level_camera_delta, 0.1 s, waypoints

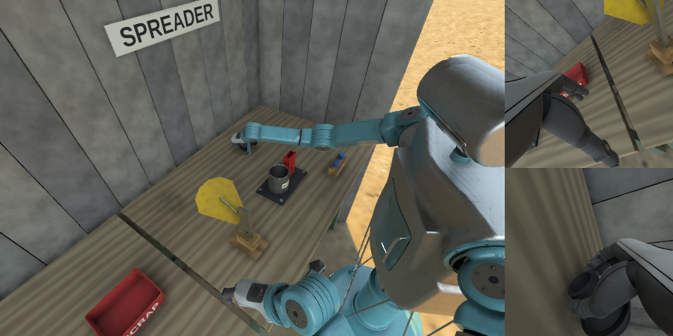R -76 758 943, 22 87 44, -87 -2 48, 46, tips 15 14 124, 21 75 126, 5 75 126. L -20 603 178, 0 100 0, 92 0 -38, 96, tips 15 12 123, 21 -106 124, 4 -106 125. Base. Camera 784, -3 69 72, 100 4 0

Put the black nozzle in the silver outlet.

R500498500500500500481t503539489i499478494m500489497 L501500501500499500500 B500500500
